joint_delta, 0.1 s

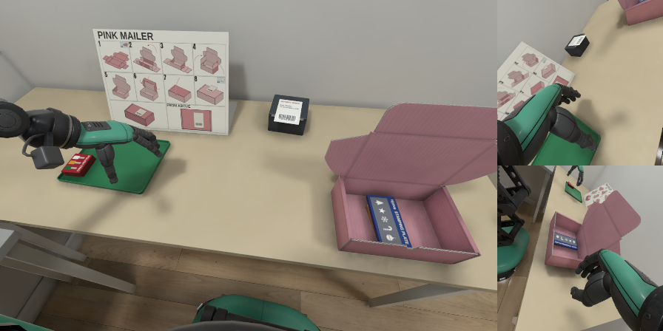R joints 49 101 -58 92 141 -69 -90, 377 -466 923, 2 7 -100, 37 93 8, 27, tips 15 26 124, 21 68 125, 4 68 125, -12 69 121, -27 71 109. L joints 74 109 -81 130 98 -38 -17, 371 343 908, 0 -1 -100, -84 54 -1, 94, tips 15 8 124, 21 -101 125, 4 -101 126, -13 -102 122, -28 -101 104. Torso joints 240. Base. Head 12 45. Camera 134 17 1285, 59 15 -79, 20 -98 -3

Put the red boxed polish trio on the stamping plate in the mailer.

R500500500500499500501499t500500500i500500500m500499500r500500500l500500500 L495535492446536511485499t500500500i500501500m500500500r500500500l500500500 B500500500
